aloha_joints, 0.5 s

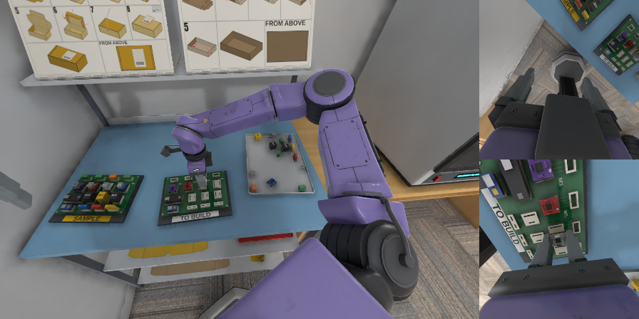R joints 119 36 54 103 86 82 -31, 496 -154 57, -1 -1 -100, 89 -46 0, 29. L joints 153 43 54 100 -8 -118 84, 441 211 309, 0 0 -100, 0 -100 0, 94. Torso joints 656. Base. Head -35 48. Camera 115 -45 570, 55 -39 -74, -58 -82 0
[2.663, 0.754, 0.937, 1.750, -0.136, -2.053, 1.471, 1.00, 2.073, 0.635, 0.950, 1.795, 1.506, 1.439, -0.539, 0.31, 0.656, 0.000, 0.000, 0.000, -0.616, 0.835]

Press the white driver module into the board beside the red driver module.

[2.662, 0.754, 0.937, 1.749, -0.136, -2.053, 1.471, 1.00, 2.051, 0.622, 0.954, 1.797, 1.498, 1.411, -0.518, 0.00, 0.656, 0.000, 0.000, 0.000, -0.615, 0.835]
